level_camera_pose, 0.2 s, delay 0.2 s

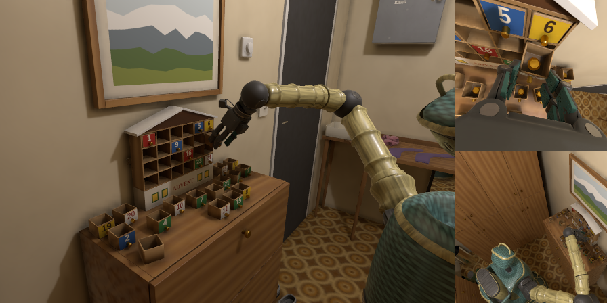R -17 281 975, -46 78 43, 69 0 72, 49. Camera 468, 1 32 95, 100 -3 0
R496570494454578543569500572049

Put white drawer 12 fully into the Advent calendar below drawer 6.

R494569495456582537564500577037
